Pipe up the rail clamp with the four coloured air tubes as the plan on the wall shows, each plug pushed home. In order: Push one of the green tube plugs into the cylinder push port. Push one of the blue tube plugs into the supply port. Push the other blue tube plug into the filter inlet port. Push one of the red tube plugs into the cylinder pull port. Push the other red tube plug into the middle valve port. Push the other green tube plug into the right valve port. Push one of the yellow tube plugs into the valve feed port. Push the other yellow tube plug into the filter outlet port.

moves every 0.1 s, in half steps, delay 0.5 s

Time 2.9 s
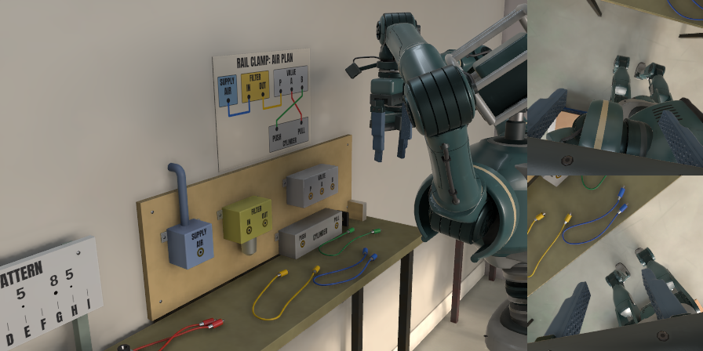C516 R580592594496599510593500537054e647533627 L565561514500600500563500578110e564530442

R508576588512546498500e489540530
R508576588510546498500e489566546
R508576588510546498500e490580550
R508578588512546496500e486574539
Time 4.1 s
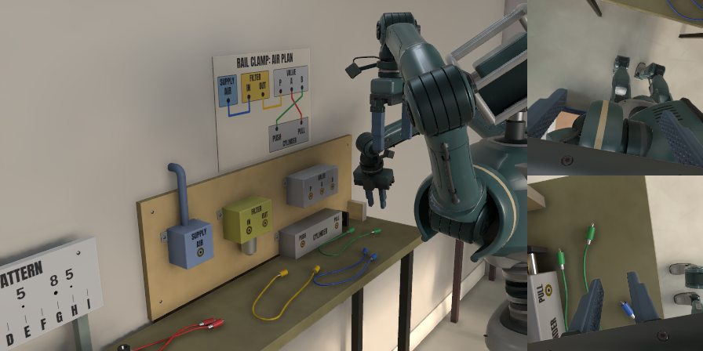C516 R586644652522594526576500435030e643566647 L565561515500600500563500578110e564529442

R500512514502508500500e492510499
Re496498499
hold
hold
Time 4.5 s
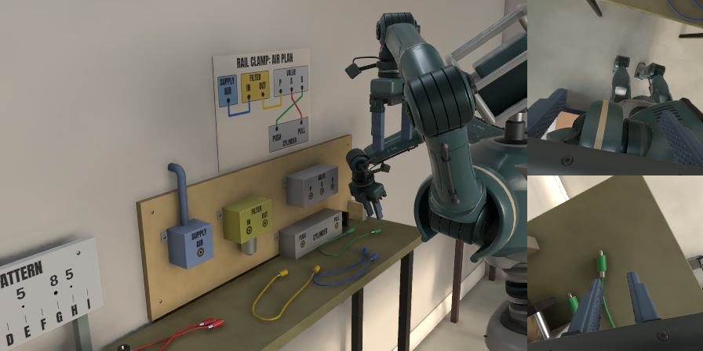C516 R587656665533592522557499418030e639577648 L565561515500600500563500578110e564530442

R499508506500502502500
R500516514498506502500
R501528518496508503500
R501534518497508505500
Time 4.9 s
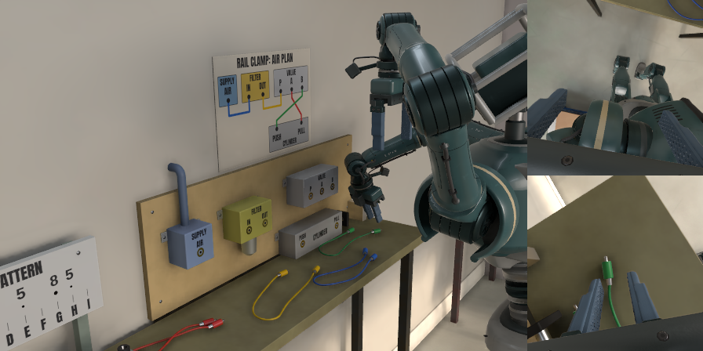C516 R587658667534591522554500416030e638578647 L565561514500600500563500578110e564529442

R502534512499506504500
R503530506
R502522502
R500514502
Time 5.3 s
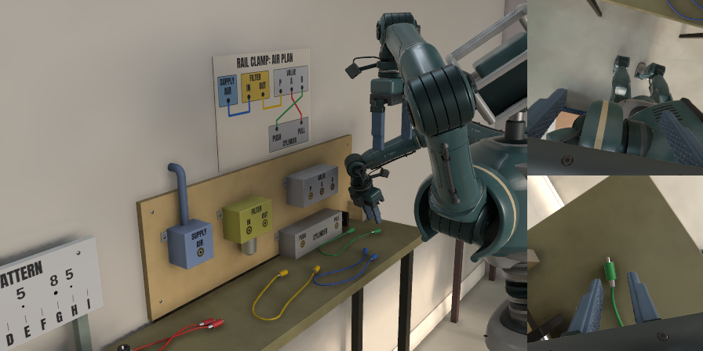C516 R588661670534592520551500414030e637580648 L565561515500600500563500578110e564529442

R500508500
R502508500
R500506500
R500506500
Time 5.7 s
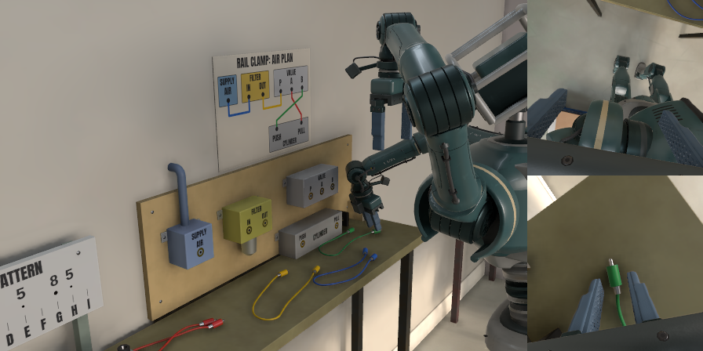C516 R588668672532593518549500413030e637584648 L565561515500600500563500578110e564529442

hold
hold
hold
R500502500
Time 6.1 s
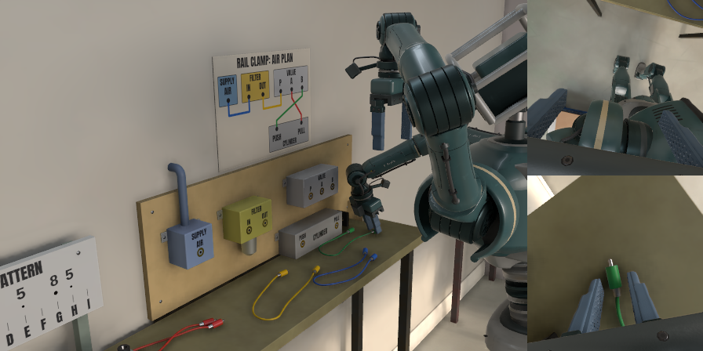C516 R588669672532593518549500413030e636585648 L565561515500600500563500578110e564529442

R500504500
R500504500
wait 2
R502504500
R502506500500502498500
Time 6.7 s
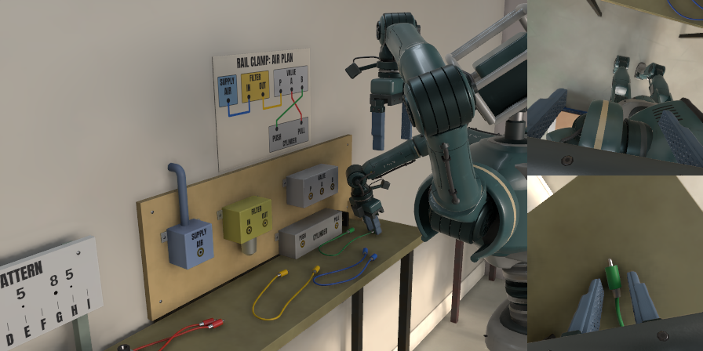C516 R588670672532593518549500413030e636585648 L565561515500600500563500578110e564529442

hold
hold
R505502503
R509500505
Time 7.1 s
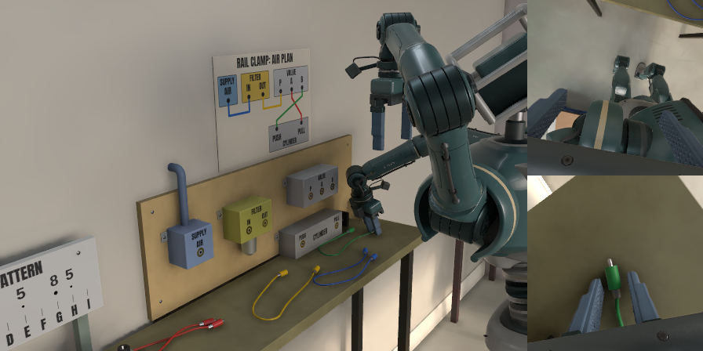C516 R588671672532593518549500413030e636585648 L565561515500600500563500578110e564529442

R509500505
hold
hold
hold
